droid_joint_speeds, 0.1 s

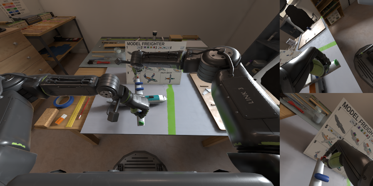R joints 99 7 -108 73 62 -62 81, 623 25 114, 8 2 -100, 100 -3 8, 0, tips 16 38 124, 17 52 126, 7 45 63, -10 43 56, -22 42 51. L joints 87 37 -89 128 83 -53 7, 314 -3 116, 0 -1 -100, -8 100 -1, 0, tips 16 -43 119, 24 -49 125, 5 -45 122, -10 -43 56, -22 -41 51. Torso joints 273. Base. Head 0 49. Camera 100 1 531, 65 0 -76, 0 -100 0

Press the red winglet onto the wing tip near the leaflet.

[0.00, 0.00, 0.00, 0.00, 0.00, 0.00, 0.00, 1.00, 0.000, 0.000, 0.000, 0.000, 0.000, 0.000, 0.000, 0.000, 0.000, 0.000, 0.000, 0.000, 0.000, 0.000, 0.000, 0.00, 0.00, 0.00, 0.00, 0.00, 0.00, 0.00, 0.98, 0.000, 0.000, 0.000, 0.000, 0.000, 0.000, 0.000, 0.000, 0.000, -0.009, 0.009, 0.016, -0.001, -0.003, 0.015, 0.000, 0.000, 0.000, 0.00, 0.00, 0.00]
